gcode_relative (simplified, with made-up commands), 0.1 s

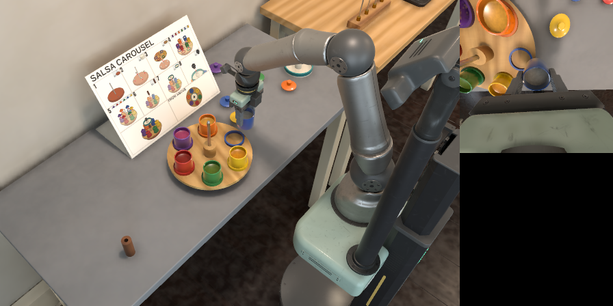R 460 28 130, 0 -1 -100, 8 -100 1, 52. Base. Camera -180 816 1203, 42 -47 -78, -74 -67 0

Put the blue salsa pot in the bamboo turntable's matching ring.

G91 G1 X2.3 Y12.1 Z-3.4 A0.1 B0.2 C1.4 S40.7
